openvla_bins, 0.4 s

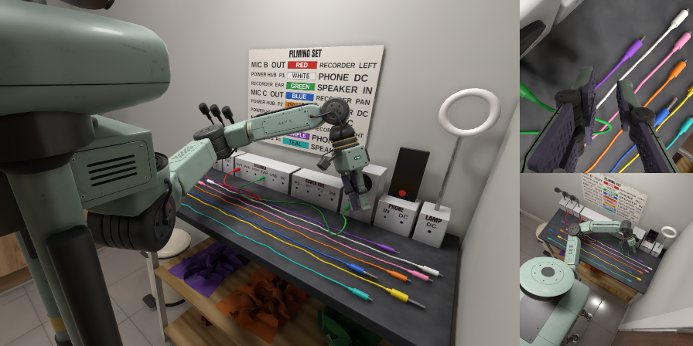R 264 78 657, 28 96 4, 14 0 -99, 19. Base. Camera 1252, 3 -93 -37

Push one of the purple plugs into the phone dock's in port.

135 132 123 153 176 149 40 128 128 128
